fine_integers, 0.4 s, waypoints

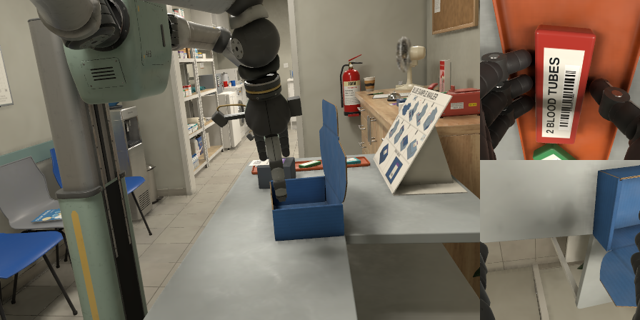R 456 -337 204, 5 27 -96, -13 96 26, 126, tips 0 -75 145, 23 73 147, 0 74 146, -23 74 147. L 378 430 21, 0 0 -100, 1 100 0, 50, tips 0 36 145, 23 -33 146, 0 -32 146, -23 -32 146. Base. Camera 523 -1057 393, -18 96 -22, 98 16 -10
45567,-33654,20381,-1914,30454,4087,12610,0,-7545,14498,2303,7325,14684,0,7411,14647,-2303,7428,14670,37842,42956,2114,146,31386,-18,4998,0,3579,14470,2303,-3252,14605,0,-3188,14612,-2303,-3150,14618,0,0,0

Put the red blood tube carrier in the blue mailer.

45641,-33629,20395,-1921,30422,4026,12610,0,-7536,14514,2303,7345,14690,0,7357,14650,-2303,7353,14677,37881,42940,2118,220,31367,81,3565,0,2804,14518,2303,-2507,14663,0,-2444,14669,-2303,-2411,14674,33,14,2
